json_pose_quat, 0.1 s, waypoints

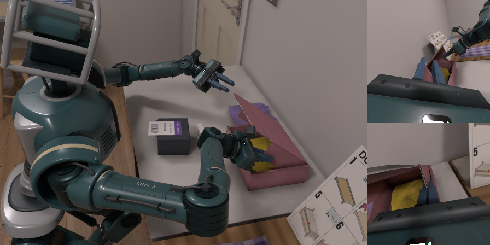R 590 -126 124, 90 -2 -44, -5 -100 -5, 3. L 540 132 222, 44 -90 7, -73 -40 -55, 18. Base. Camera 154 -796 830, 20 77 -61, 97 -22 3
{"right": {"position": [0.590, -0.126, 0.124], "rotation": [0.008, -0.849, 0.036, -0.528], "gripper": 0.003}, "left": {"position": [0.540, 0.132, 0.222], "rotation": [0.192, 0.451, -0.512, 0.705], "gripper": 0.018}, "base": [0.000, 0.000, 0.000]}

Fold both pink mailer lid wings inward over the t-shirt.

{"right": {"position": [0.591, -0.127, 0.123], "rotation": [0.009, -0.848, 0.041, -0.529], "gripper": 0.005}, "left": {"position": [0.542, 0.127, 0.224], "rotation": [0.209, 0.378, -0.567, 0.701]}}
